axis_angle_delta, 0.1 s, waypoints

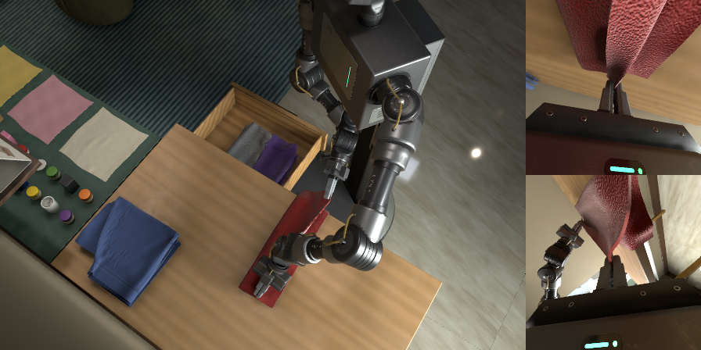R 218 211 857, 62 70 -35, -48 -1 -88, 3. L 569 437 851, 58 24 -78, -50 86 -11, 4. Base. Camera 667 834 2482, -15 -43 -89, -93 37 -3

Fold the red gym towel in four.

right position: -0.8 1.1 -2.1; rotation: -0.63 -0.64 0.43 15.5; gripper: 0.3
left position: -0.6 0.9 -1.6; rotation: -0.59 -0.70 -0.39 0.2; gripper: 0.0
base: 0.0 0.0 0.0
